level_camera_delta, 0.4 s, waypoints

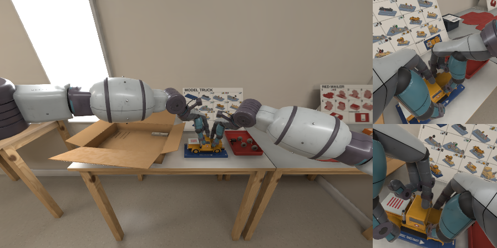R 141 396 566, -32 95 0, 2 1 100, 22, tips 21 28 153, 22 86 154, 9 56 78. L 93 355 534, 37 90 -23, -38 -8 -92, 34, tips 21 -20 153, 21 -95 155, 9 -54 93. Base. Head 0 28. Camera 469, 0 47 88, 100 0 0

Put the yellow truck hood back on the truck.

R500504501500500500485t502517496i503483496m500500500 L500507500498500501502t500500500i499497500m500500500 B500500500
